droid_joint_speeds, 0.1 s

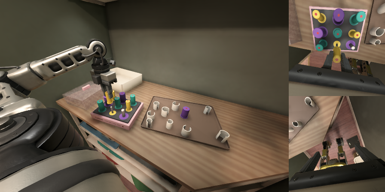R joints 123 41 -88 117 -57 99 -100, 317 -126 270, 0 0 -100, 0 -100 0, 110. L joints 94 105 -76 117 -83 106 27, 266 470 172, 0 0 -100, 23 -97 0, 23. Torso joints 401. Base. Head 44 34. Camera 104 62 433, 60 58 -56, 70 -72 0

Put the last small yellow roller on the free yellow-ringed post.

[0.00, 0.00, 0.00, 0.00, 0.00, 0.00, 0.00, 0.00, -0.12, 0.09, -0.15, 0.07, -0.09, -0.26, -0.04, 0.81, -0.001, 0.000, 0.000, 0.00, 0.00, 0.00]
